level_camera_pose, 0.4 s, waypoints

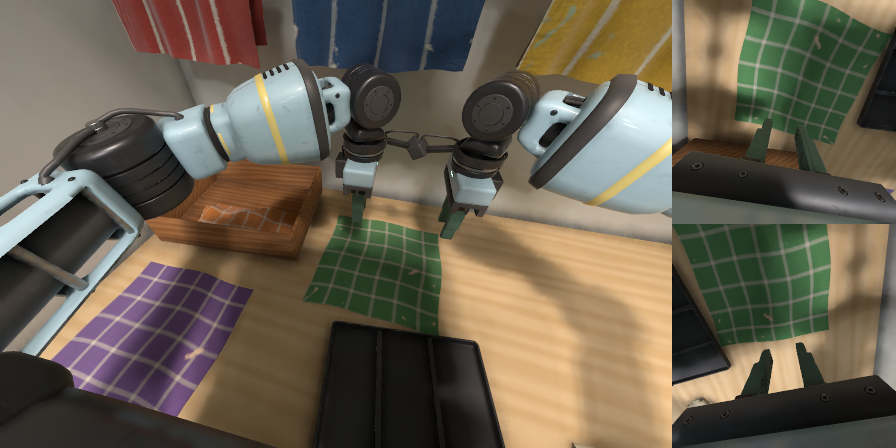R 206 315 314, 0 100 0, 23 0 97, 33. L 46 317 359, 0 100 -1, -23 -1 -97, 32. Base. Head 12 45. Camera 442, 0 71 71, 100 0 0
R552579328500600500523500597033 L512579340500600499477499403032 B500500500 E500500

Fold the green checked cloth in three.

R551579328 B503496486
